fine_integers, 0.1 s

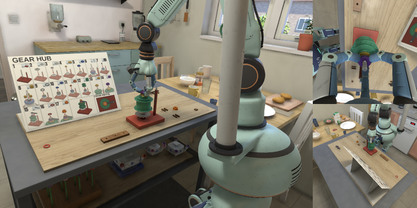R 324 123 151, 1 0 -100, 90 -43 1, 23, tips 0 -19 131, 16 10 131, -17 11 131. Base. Camera -295 715 466, 62 -68 -39, -71 -70 8
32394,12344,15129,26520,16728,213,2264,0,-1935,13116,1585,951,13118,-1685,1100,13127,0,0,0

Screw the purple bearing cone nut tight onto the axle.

32276,12263,15232,29763,10063,214,785,0,-730,12346,-192,0,11772,123,-126,11774,-16,6,4
